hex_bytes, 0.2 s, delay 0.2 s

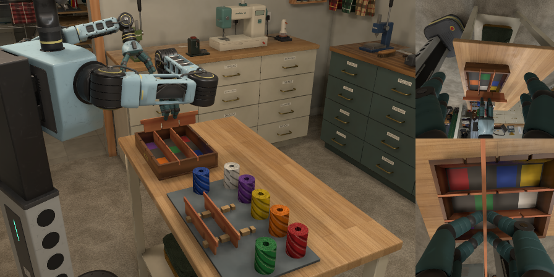R -147 591 1420, 0 100 -1, 38 -1 -93, 0, tips 19 -7 130, 19 8 130, -19 8 131, -19 -7 131. L -301 498 1677, 24 88 -41, 87 -1 50, 112, tips 19 66 131, 19 -66 131, -19 -66 131, -19 66 131. Base. Camera 748, 0 44 90, 100 0 0

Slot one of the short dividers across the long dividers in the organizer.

7FE7FC857800800800FFF8008008008008008008008008008008008007F8801801800800800000800800800800800800800800800800800800800800800
